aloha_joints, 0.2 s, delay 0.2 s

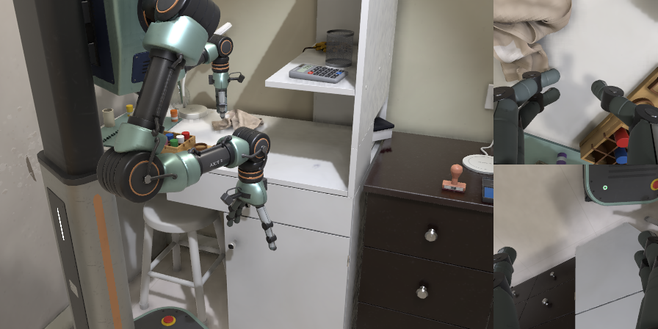R joints -40 9 129 7 -88 -84, 200 -260 763, 0 0 -100, 0 100 0, 126, tips 0 -75 146, 12 74 147, -12 74 147. L joints 26 10 78 8 -104 52, 550 310 844, 1 1 -100, -58 -81 -1, 34, tips 0 26 146, 12 -25 147, -12 -25 147. Torso joints 749. Base. Camera -497 -1093 1462, 57 70 -43, 77 -64 -2
[0.459, 0.168, 1.356, 0.144, -1.813, 0.911, 0.27, 0.000, 0.026, 0.146, 0.012, -0.025, 0.147, -0.012, -0.025, 0.147, -0.705, 0.154, 2.246, 0.117, -1.534, -1.475, 1.00, 0.000, -0.075, 0.146, 0.012, 0.074, 0.147, -0.012, 0.074, 0.147, 0.749, 0.000, 0.000, 0.000]

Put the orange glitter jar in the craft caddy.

[0.463, 0.167, 1.350, 0.143, -1.810, 0.910, 0.26, 0.000, 0.026, 0.146, 0.012, -0.025, 0.147, -0.012, -0.025, 0.147, -0.700, 0.153, 2.244, 0.117, -1.536, -1.475, 1.00, 0.000, -0.075, 0.146, 0.012, 0.074, 0.147, -0.012, 0.074, 0.147, 0.749, 0.000, 0.000, 0.000]
